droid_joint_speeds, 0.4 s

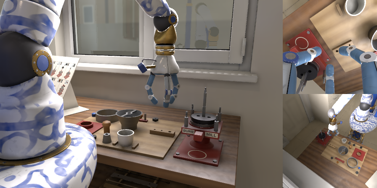R joints -3 25 -29 112 16 47 -66, 454 -148 158, 0 0 -100, 85 53 0, 42, tips 0 -28 146, 25 15 147, -26 15 147. Torso joints 530. Camera -244 -387 352, 89 41 -23, 42 -91 0

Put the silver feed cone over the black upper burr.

[-0.45, -0.18, 0.10, 0.57, -0.04, -0.42, 0.46, 0.87, 0.000, 0.011, -0.003, -0.014, -0.009, -0.006, 0.014, -0.007, -0.004, -0.001]
